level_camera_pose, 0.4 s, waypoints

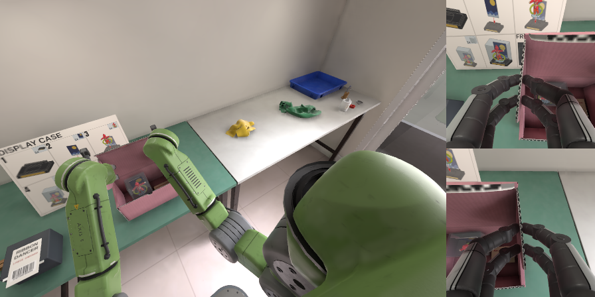R -238 520 496, -29 74 61, 86 -7 50, 0, tips 18 -7 146, 18 7 146, -18 8 146, -18 -6 146. L -426 521 376, -42 74 53, 83 7 55, 0, tips 18 9 146, 18 -6 146, -18 -6 146, -18 7 146. Base. Head -37 45. Camera 725, 0 71 71, 100 0 0
R441630374471574561586493550000t500500500i500500500m500500500r500500500 L393630344458574553583507555000t500500500i500500500m500500500r500500500 B500500500 E500500

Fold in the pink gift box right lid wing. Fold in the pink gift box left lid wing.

R438631371478570568594496535000t500510495i500486492m500485493r500514493 L397631345449570550573504568000t500490495i500514493m500517492r500484492 E501500
